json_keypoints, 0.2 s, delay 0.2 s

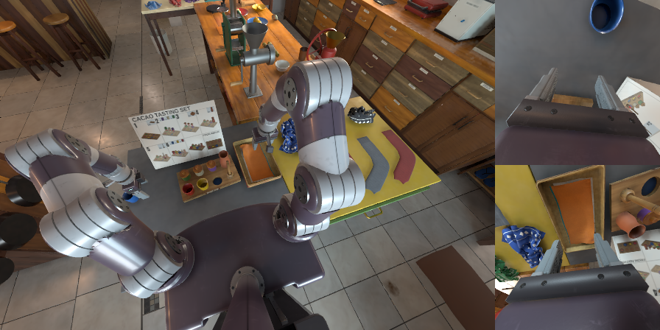R 415 -215 232, 16 0 -99, 0 100 0, 60. L 419 362 111, 0 -1 -100, 100 8 0, 72. Base. Camera 6 -19 845, 47 -15 -87, -30 -96 0
{"right": {"points": [396.3, -214.6, 350.3, 415.3, -254.8, 231.8, 415.4, -174.4, 231.8]}, "left": {"points": [419.2, 362.8, 230.7, 464.8, 365.9, 110.6, 373.4, 358.6, 110.7]}, "base": [0.0, 0.0, 0.000]}

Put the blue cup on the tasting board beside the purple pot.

{"right": {"points": [396.4, -214.2, 350.4, 415.3, -254.6, 231.9, 415.4, -174.2, 231.8]}, "left": {"points": [433.3, 434.1, 228.2, 479.0, 438.2, 108.2, 387.6, 430.8, 108.2]}}
